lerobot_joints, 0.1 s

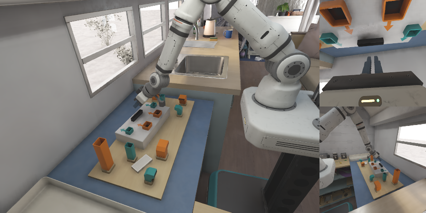R joints -11 44 113 42 -22 -24, 686 67 156, 66 -12 -74, 17 98 -1, 9. Torso joints 611. Camera 315 735 628, 28 -79 -55, -95 -30 -6
{"j1.pos": -11.2, "j2.pos": 43.6, "j3.pos": 112.6, "j4.pos": 42.1, "j5.pos": -21.6, "j6.pos": -24.3, "grip.pos": 8, "t1.pos": 610.5}

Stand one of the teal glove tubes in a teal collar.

{"j1.pos": -11.2, "j2.pos": 43.6, "j3.pos": 112.6, "j4.pos": 42.1, "j5.pos": -21.6, "j6.pos": -24.3, "grip.pos": 5, "t1.pos": 610.5}
